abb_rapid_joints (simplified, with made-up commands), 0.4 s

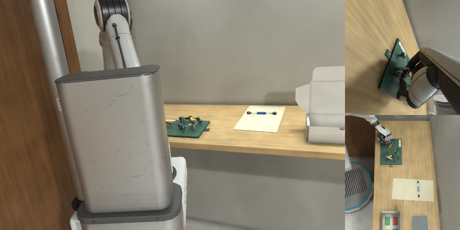R joints -26 22 119 -82 71 67, 538 24 27, -23 -51 -83, 88 -47 4, 0, tips 22 52 154, 26 79 157, 9 64 89, -14 61 79, -31 59 72. Torso joints 520. Camera -706 -171 496, 94 10 -31, 7 -99 -11
MoveAbsJ [-26.2,22.0,118.8,-82.3,71.0,67.3], v10, fine, tool0;
g_MoveTo 0.0;
Set_thumb [21.7,51.9,153.9];
Set_index [25.8,79.3,157.1];
Set_middle [9.4,64.1,89.2];
Set_ring [-14.3,61.2,78.9];
Set_little [-31.3,59.5,71.5];
Set_torso [520.4];

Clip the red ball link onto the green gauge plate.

MoveAbsJ [-26.0,21.6,118.9,-82.2,71.2,66.7], v10, fine, tool0;
Set_thumb [22.4,50.2,154.2];
Set_index [26.0,80.7,157.2];
Set_middle [9.4,64.1,89.4];
Set_ring [-14.9,61.5,79.4];
Set_little [-31.1,59.4,71.4];
